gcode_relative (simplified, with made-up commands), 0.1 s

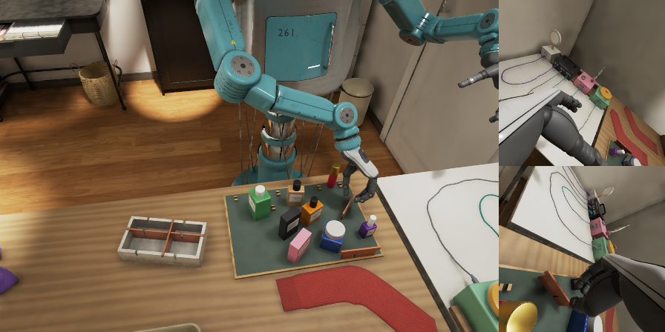R 484 85 89, 27 -25 -93, 67 74 0, 17, tips 15 31 124, 21 62 125, 4 63 125. L 403 401 308, 43 -81 -41, -68 -58 44, 96, tips 15 12 123, 21 -106 124, 4 -106 125. Base. Camera 983 -286 802, -67 11 -74, 16 99 0

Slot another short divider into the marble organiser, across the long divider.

T1 G91 G1 X-1.1 Y1.4 Z0.2 A1.6 B1.7 C0.0 S17.5
